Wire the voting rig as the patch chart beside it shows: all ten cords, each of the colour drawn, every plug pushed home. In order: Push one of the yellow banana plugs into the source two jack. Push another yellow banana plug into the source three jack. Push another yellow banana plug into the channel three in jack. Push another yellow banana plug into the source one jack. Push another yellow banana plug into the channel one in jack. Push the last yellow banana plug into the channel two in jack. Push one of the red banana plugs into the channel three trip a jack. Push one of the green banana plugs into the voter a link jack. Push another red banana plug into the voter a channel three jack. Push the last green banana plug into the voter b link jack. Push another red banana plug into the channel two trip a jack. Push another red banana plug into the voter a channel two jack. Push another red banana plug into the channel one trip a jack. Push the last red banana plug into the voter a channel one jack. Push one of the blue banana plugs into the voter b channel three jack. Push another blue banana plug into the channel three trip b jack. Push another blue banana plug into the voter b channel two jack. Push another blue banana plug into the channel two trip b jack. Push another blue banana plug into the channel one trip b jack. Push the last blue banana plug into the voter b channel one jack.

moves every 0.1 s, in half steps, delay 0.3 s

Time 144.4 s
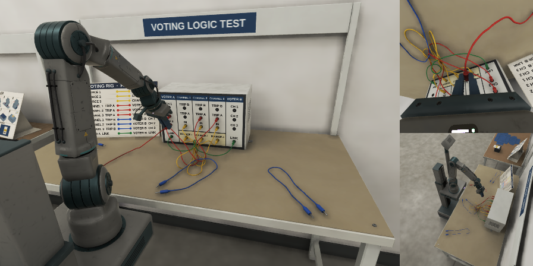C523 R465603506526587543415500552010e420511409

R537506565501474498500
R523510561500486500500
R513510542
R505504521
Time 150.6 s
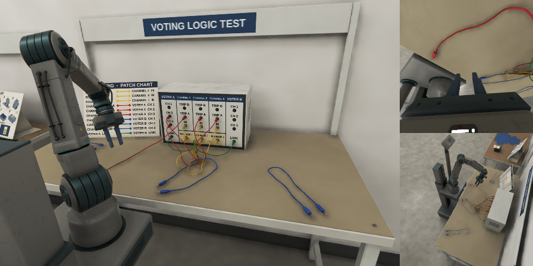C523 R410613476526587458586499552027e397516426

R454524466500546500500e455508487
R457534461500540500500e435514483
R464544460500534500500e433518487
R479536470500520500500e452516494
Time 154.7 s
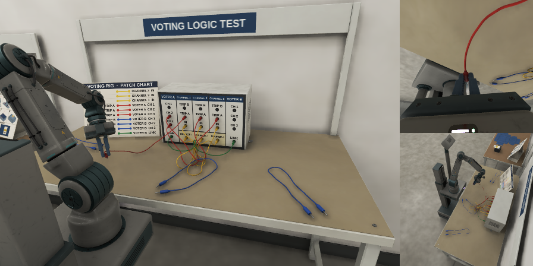C523 R407617472529587459582500558010e374523421

R548468542503436499500
R546470543501438498500
R546470543501438498500
R548472544500438500500
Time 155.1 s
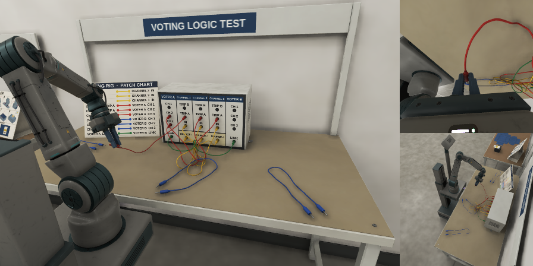C523 R416611480543587475549501587010e383518418

R548472542502438501500
R547474541502438501500
R546474543501436498500
R546474543501436498500
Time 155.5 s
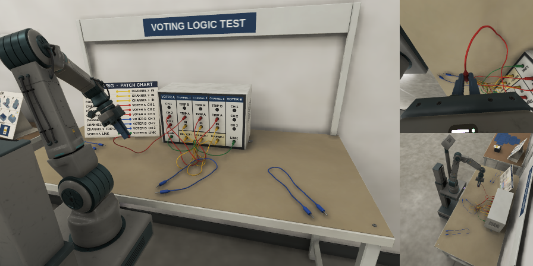C523 R425605489550587495508501600010e395514414

R546476543500438500500
R546476543502438501500
R546476543502438501500
R546478543503438499500e588502477
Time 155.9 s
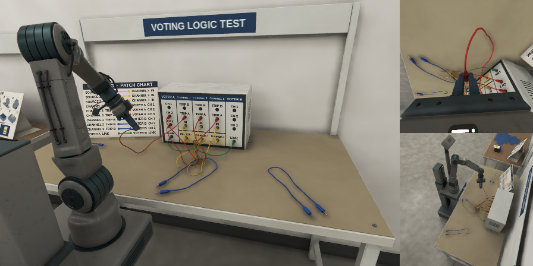C523 R434600498547587517465501594010e413511409

R546478543503438499500e588508481
R545478545500438500500e599516485
R545476545500438500500e615526488
R546480552502440501500e623536501
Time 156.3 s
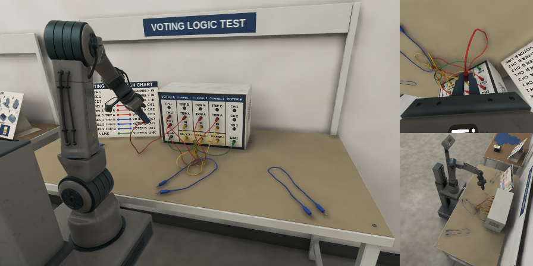C523 R443595507536586536429500570010e430511405

R546486561502446501500e620544519
R540498567500460500500e597544539
R530508566501480498500e563536554
R518510554501494498500e532522547
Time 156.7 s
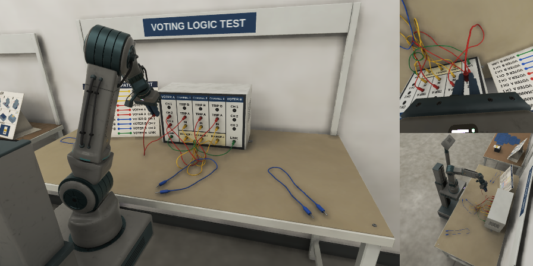C523 R452591517518586547407500536010e454518405

R508506533e512510530
R505502516e503504513
R502500505502500501500e500502504
hold
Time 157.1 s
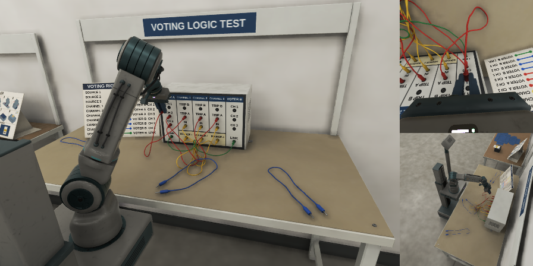C523 R456593528514587548404500527010e463523415

hold
hold
hold
R504498511496500500500
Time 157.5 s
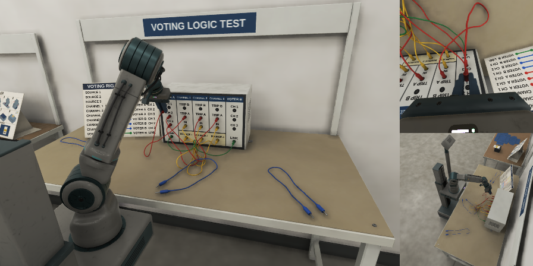C523 R457593529514586549404500527010e463524415

R506496523490500502500
R509498531
R508500529495500502500
R506500523
R507502521
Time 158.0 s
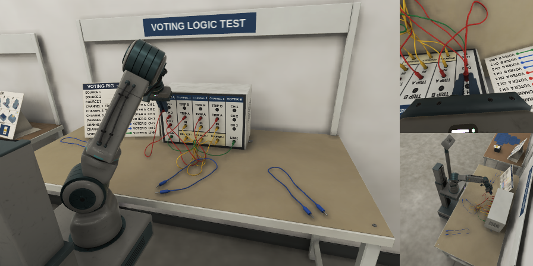C523 R458593532513589545404500527010e465526420

R507502521
R505500521
R506498523
R507498526
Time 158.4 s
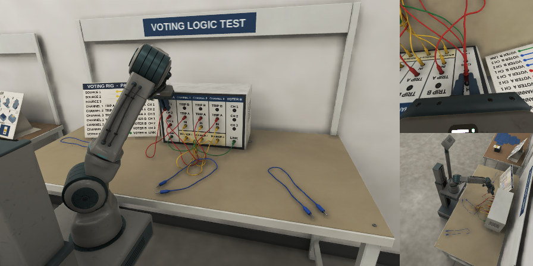C523 R459593537513589544404500527010e467529425

R508498524
R506498523
R505498521
hold
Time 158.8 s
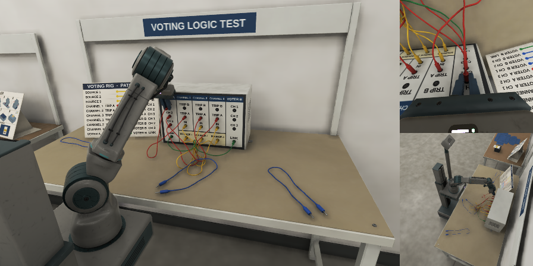C523 R460593540512590542404500527010e468531429

R501498507
R500498500
R499498497
R498498495
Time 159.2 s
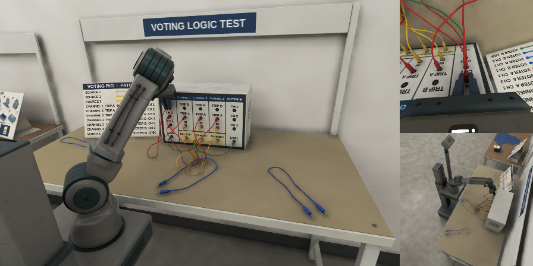C523 R460593540512590542404500527010e468531430

hold
hold
R499496497500498500517
hold
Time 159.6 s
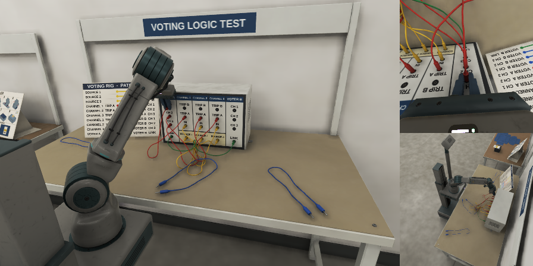C523 R460593540513589544404500527010e467530428

R499498497
hold
R497498496
R495482479
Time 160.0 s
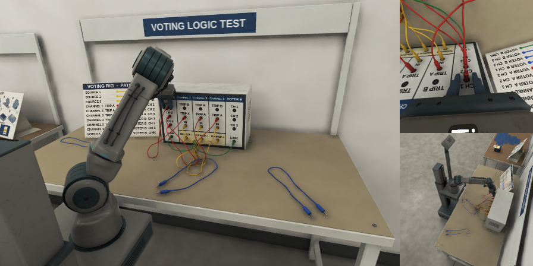C523 R460593540512589544404500526027e467530428

R489466459500498500500
R487458436500486500500
R487464422500470500500
R494486421500452500500
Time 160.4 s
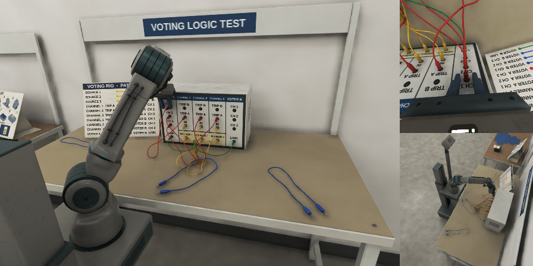C523 R459590536512589544403500526027e466528424

R500506428502442501500
R505520436501436503500e595568440
R506522438501434503500e598582451
R505524440500434500500e591588460
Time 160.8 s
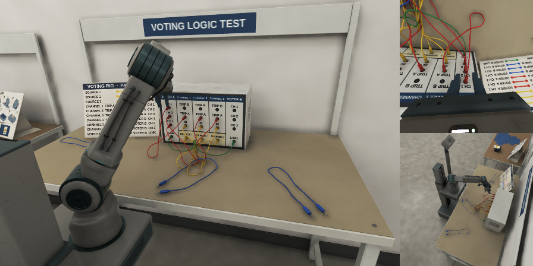C523 R457586521500589546400501498027e473529408

R505526440502434501500
R503528439502434501500
R505526440501436503500
R503526439500436500500
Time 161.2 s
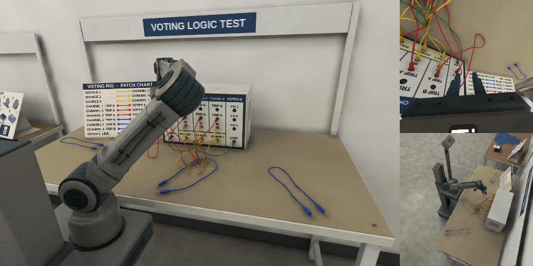C523 R459591509479588542411500455027e491546399

R503528439500436500500
R503530439500434500500e538576499
R505532440499434502500e528558498
R507532441499436502500e509520491
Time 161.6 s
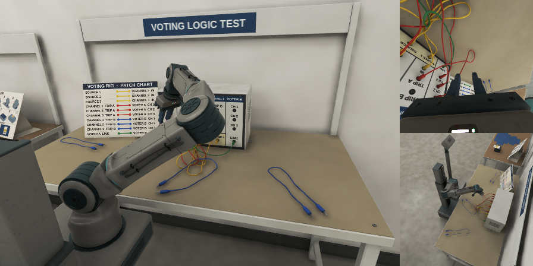C523 R460596497463588530439501421027e501561395

R506532438499436502500e499500488
R504532437500436500500e500500491
R506534438502436501500e500504496
R508534439500436500500e496492496
